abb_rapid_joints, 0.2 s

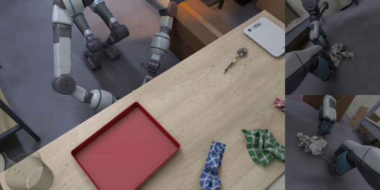R joints 96 34 -104 78 93 -18 -49, 662 -59 22, 0 1 -100, 20 98 1, 0, tips 21 47 153, 29 69 152, 6 64 152. L joints 61 44 -65 98 33 -28 -2, 554 107 31, 0 0 -100, -56 83 0, 5, tips 21 -45 153, 30 -71 155, 6 -71 155. Torso joints 18. Base. Camera 1401 -523 1790, -41 29 -87, 58 82 0
T_ROB_R: MoveAbsJ [96.3,34.1,-103.7,78.5,92.9,-17.7,-48.9], vmax, fine, tool0;
T_ROB_R: g_MoveTo 0.0;
T_ROB_R: Set_thumb [20.7,47.5,153.1];
T_ROB_R: Set_index [28.8,69.1,152.5];
T_ROB_R: Set_middle [6.4,64.3,152.0];
T_ROB_L: MoveAbsJ [60.5,43.9,-65.1,97.8,33.4,-28.4,-1.9], vmax, fine, tool0;
T_ROB_L: g_MoveTo 5.0;
T_ROB_L: Set_thumb [20.9,-45.2,153.4];
T_ROB_L: Set_index [29.9,-70.6,154.6];
T_ROB_L: Set_middle [6.1,-70.6,154.7];
Set_torso [18.3];
Set_base [0.0,0.0,0.0];

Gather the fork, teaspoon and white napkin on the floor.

T_ROB_R: MoveAbsJ [95.5,33.7,-103.1,77.4,94.0,-17.9,-50.6], vmax, fine, tool0;
T_ROB_R: Set_thumb [20.7,72.5,143.1];
T_ROB_R: Set_index [29.8,57.1,147.5];
T_ROB_R: Set_middle [6.4,53.3,146.0];
T_ROB_L: MoveAbsJ [60.7,43.2,-65.4,96.5,33.7,-27.8,-2.3], vmax, fine, tool0;
T_ROB_L: g_MoveTo 5.1;
T_ROB_L: Set_thumb [20.9,-45.0,153.5];
T_ROB_L: Set_index [29.9,-71.0,155.0];
T_ROB_L: Set_middle [6.1,-70.5,155.1];
Set_base [0.1,0.0,0.0];
